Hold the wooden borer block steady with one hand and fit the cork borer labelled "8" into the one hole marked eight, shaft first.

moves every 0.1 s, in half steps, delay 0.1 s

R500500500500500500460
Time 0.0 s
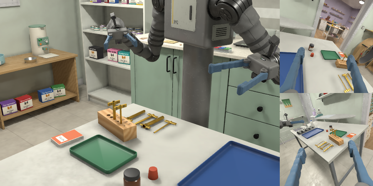C521 R475576601517519403401505484124e515613710 L561576471409515461458481589124e650602565

R502506489502494507460
R504514471505486518460
R504522456509478529500
R504526450512474535460
R505526449511472536460
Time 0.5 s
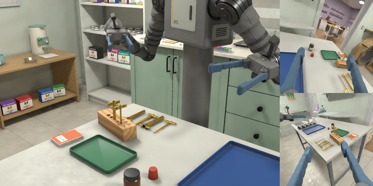C521 R476579595523524406403494475077e508611709 L561576471409515461458481589124e650602565

R507524447511472536460
R508524446511474536476
R506524444511474536500e415474457
R506524444511474536500e419474450
R508522443511472536500
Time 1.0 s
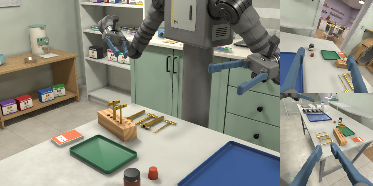C521 R478584584533539414415472455026e488606703 L561576471409515461458481589124e650602565

R509522444511474536500
R511520443511474536500
R512520444511474536500
R514518445511472536500
R518518452511472536500
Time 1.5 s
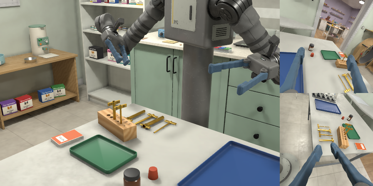C521 R480589571536556425436456436026e471599690 L561576471409515461458481589124e650602565

R523518456511474533500
R527518460511474533500e458464433
R529516461509474535500e460462430
R533514462511472536500e463460427
R533514465511474536500
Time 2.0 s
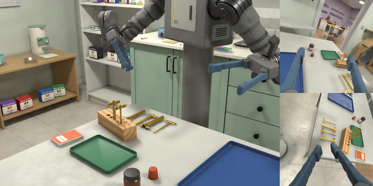C521 R485593561534570438464448422026e460590676 L561576471409515461458481589124e650602565

R533514465511474536500
R533514465511474536500
R532514464511472536500
R530514463511472536500
R524516460509472535500
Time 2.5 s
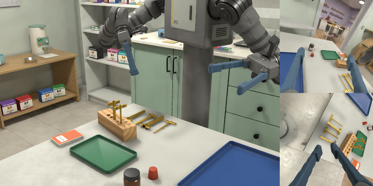C521 R492596554524583450495450414026e453579659 L561576471409515461458481589124e650602565

R520516459511474536500
R517518456511474536500e491428417
R517518454511474536500e495424415
R515518452511472533500e500420415
R515516452511472533500e507418416
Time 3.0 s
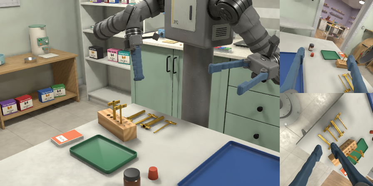C521 R497600544509592461525460412026e450565641 L561576471409515461458481589124e650602565

R515518452509472535500e513414416
R514524454511474536500e522416415
R516532455509474535500e532430419
R517540459511474533500e539446422
R519552463509474532500e544454426
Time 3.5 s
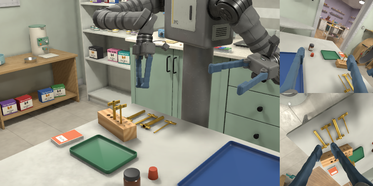C521 R500605534492595469551477417026e454548622 L561576471409515461458481589124e650602565

R520564465508476531500e551470430
R521572468508478531500e555488434
R521578468508478531500
R517562475506482524500
R510536485504488514500
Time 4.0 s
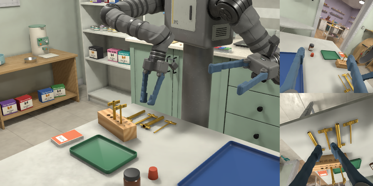C521 R504620526475593472569497427026e465542607 L561576471409515461458481589124e650602565

hold
hold
R498504499500500500491
R492524493
R485544490
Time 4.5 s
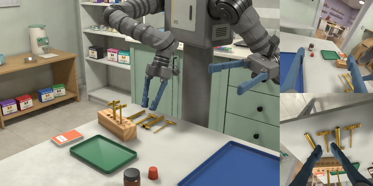C521 R505623525472592473571500430026e469543603 L561576471409515461458481589124e650602565

R486554488
R489548491
R495536496498498499500
R497524497
hold
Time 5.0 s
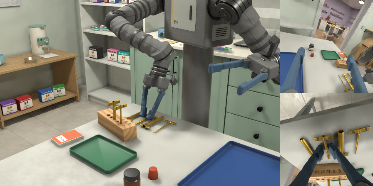C521 R503633523473592473571500430017e470549603 L561576471409515461458481589124e650602565

hold
R500508500500500500491
R500508500500500500491
R500508500500500500491
hold
R498508499500500500493
R498506499
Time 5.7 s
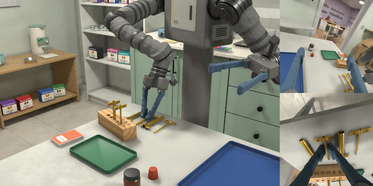C521 R503633523473592472572500430007e470549604 L561576471409515461458481589124e650602565

hold
hold
hold
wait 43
R498484499e496498502 L477502499497510495460
R500460500500504497500 L454502497491518489460
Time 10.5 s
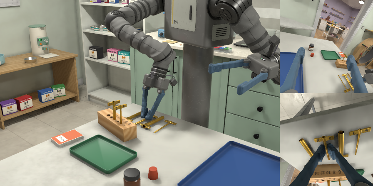C521 R503633523473592472572500430006e470549604 L561576471409515461458481589124e650602565

R500422500499512489500 L437500495486526485460
R500398500499522477500 L432500496486528485500
R494394495498528472500 L428496497488528484460
R489410491499530467500e473480522 L425496498488526484473
R481432486499532467500 L422492501486526482500
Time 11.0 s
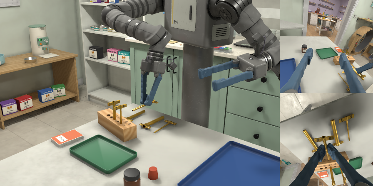C521 R502616523481595474562491422006e466543606 L547576470405522477475493597073e652598549

R475450483498532466500 L419492504486526482500
R470464479498532466500 L417488509488528484500
R470470476498532466500 L416486517488528484500
R469470475499532467500 L420484528486528485500
R469470475499532467500 L423482536486526485500
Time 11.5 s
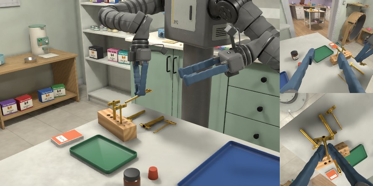C521 R497606519500597476537477410006e462544610 L529573472406532494495504600068e649589526

R467470477498530466500 L428482546486526485500
R467470477497530468500 L427482553488528484500
R467472477497532468500 L427480558488528484500
R469472475499532467500 L427480561486528485500
R469470475499532467500 L428478564486528485500
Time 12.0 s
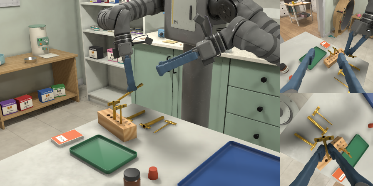C521 R490599513518595473508471405006e461547612 L512569483411544510517514598068e643576506

R469470475498530469500e502518504 L430480564486526485500
R473474479497526473500 L440482553489522488500e452408431
R476480484497522476500 L450486544491520489500e458408445
R481482486499520480500 L460490534494516492500
R481482486499520480500 L461494532494516492500e450462466
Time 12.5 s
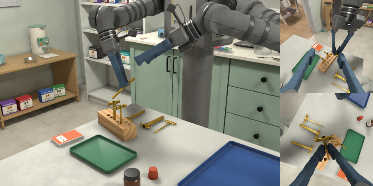C521 R484594509532589467483471406006e461550613 L499566495418554520536519591068e633556489

R478480483497522479500 L452500533494516492500e427512473
R475476480497524476500 L444508533494516492500e408542477
R472474478498528472500 L442526529494512495500
R472472478498528472500 L450542523495508496500
R478480483499522477500 L467538513
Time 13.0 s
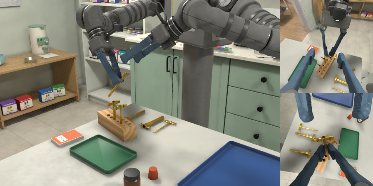C521 R479589505541582460461476411006e462551613 L488568501424560526546521586068e618556483

hold
R495496496
L500502500
hold
R500500500 L500502500500500500492
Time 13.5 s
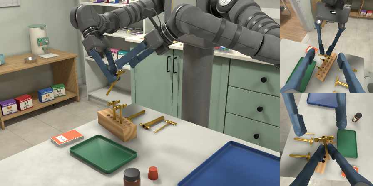C521 R476587503544579456453479414006e462551612 L485572502425560526547522585068e613560483

L492518501
L482536500500502500500
L477546501
L477540501
L486526501
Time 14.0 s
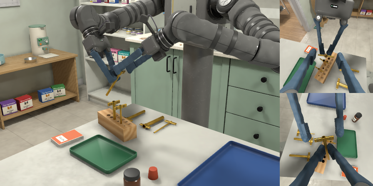C521 R476587503543579456453478414006e462552612 L482577503425560527548521585060e611563484

L492512501
hold
L500500500500500500460
L500500500500500500460
L500500500500500500460
hold
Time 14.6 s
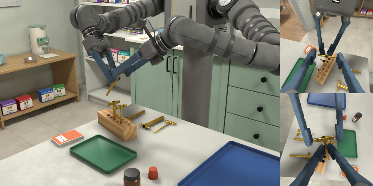C521 R476587503544579456453478414006e462552612 L481580503425560527548522585060e610565484

hold
L500500500500500500490
L500500500500500500490
L500500500500500500490
hold
hold
hold
hold
R500500500500500500509
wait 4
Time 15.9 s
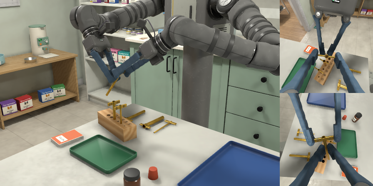C521 R476587503544579456453478414009e462552612 L481580503425560527548522585049e610565484

hold
R495490506
R484470515
R472466529503504500540 L498498499498504496500
R465486536509512502540 L495494493495512485500
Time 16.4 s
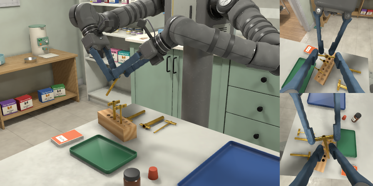C521 R475584505543579456453478414015e461551613 L481580503425560527548522585049e610565484

R467526538516520503540 L492490488490518472500
R470564535521528503540 L492488485488522465500
R475588531524532503536 L493488483486524464500
R479598530526534504500e502540515 L493486483486524464500
R481598528526534507500e506538508 L493486483486524464500
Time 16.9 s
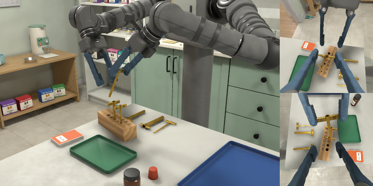C521 R468593512534585460439488422055e457552619 L479578500443576532564516575049e597559481

R481594528524532506500 L493486483486524464500
R478588528524532506500 L493486483486524464500
R476586530524532506500 L493486483486524464500
R480570525520526504500 L495486485488520468500
R488542516513516503500
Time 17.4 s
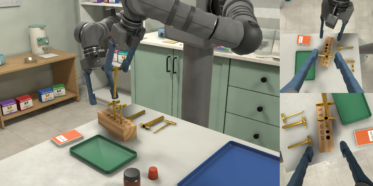C521 R464613518522593470422499438081e459559621 L478575496472590532579503561049e577546479

hold
R499502502
hold
hold
R505520494500500500488 L500524500
R509540489 L502550501500500497500
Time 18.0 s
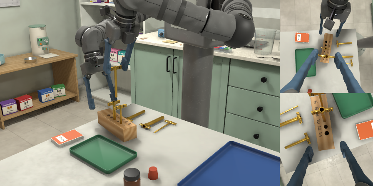C521 R463617520520594473419500442081e459560620 L478574495478593530581500558049e571541479

R512550486 L502570501
R511546488 L502574501
R508540488 L500572500
R506536490 L501568498
R507524492 L501546498
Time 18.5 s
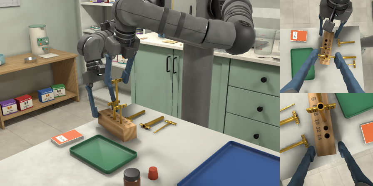C521 R465625517520594473419501442069e463564618 L478587496479593530581499558049e572547480

L500522500
R500504500
R500500500499500502460 L500500500
R498500499499500502460
R500500500500500500460
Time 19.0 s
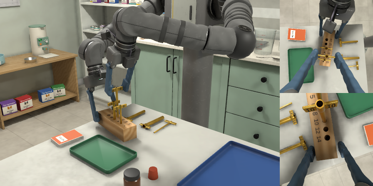C521 R465629516520594473419500442069e464565617 L478593496479593530581499558049e573550480

L500500500
hold
R500500500500500500460
R500500500500500500490
R500500500500500500490
R500498500500500500490
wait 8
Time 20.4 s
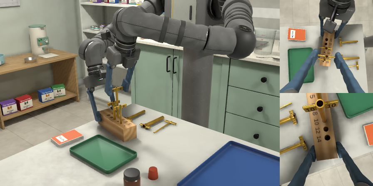C521 R465629516520594473419500442054e464565617 L478593496479593530581499558049e573550480

hold
L499508502
L499516502
L499522502
L499520502
L500518500
L500516500
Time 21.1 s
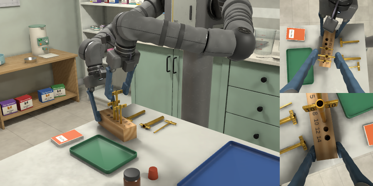C521 R465629516520594473419500442054e464565617 L478597496479593530581499558049e573551480

L500520500
L500526500e502520504
L500532500
L500534500
L500532500
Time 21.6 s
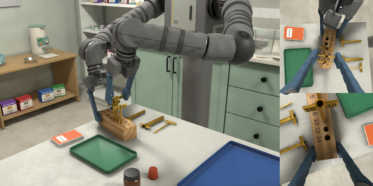C521 R465629516520594473419500442054e464565617 L478602496479593530581499558049e573554481

L500528500
L500524500
L500520500
hold
hold
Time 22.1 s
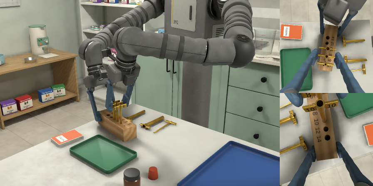C521 R465629516520594473419500442054e464565617 L478608496479593530581499558049e574557482

hold
R500498500500500500519 L500504500500500500519
hold
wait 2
L500502500
hold
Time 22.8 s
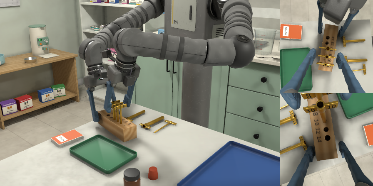C521 R465628516520594473419500442073e464565617 L478608496479593530581499558067e574557482

R497490503 L500488500
R492470509e488496511 L500468500
R488444516 L502442494
R484420521 L512418484
R483404525 L518402473
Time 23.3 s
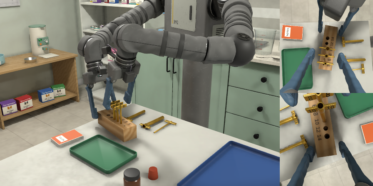C521 R464624518520594473419500442073e462564619 L478604496479593530581499558068e574555481

R479394527 L523394467
R484412524 L521410470
R491446513 L513446482
hold
hold
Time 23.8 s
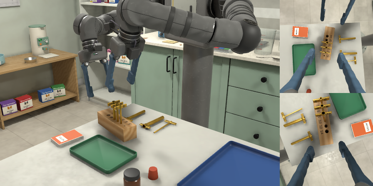C521 R461605523519594472419500442073e455555623 L482584490479593530581499559068e576545479

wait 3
R500502500
hold
hold
R500502500
hold
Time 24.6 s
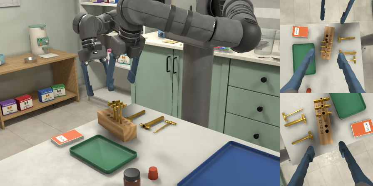C521 R461605523520594473419500442073e455554623 L482584490479593530581499558068e576544479

hold
hold
hold
hold
hold
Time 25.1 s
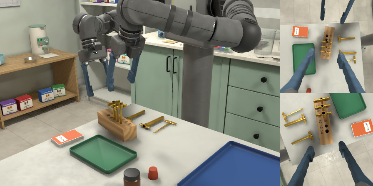C521 R461605523520594473419500442073e455554623 L482584490479593530581499558068e576544479

hold
hold
hold
hold
hold
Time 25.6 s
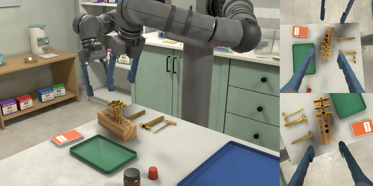C521 R461605523520594473419500442073e455554623 L482584490479593530581499558068e576544479

done
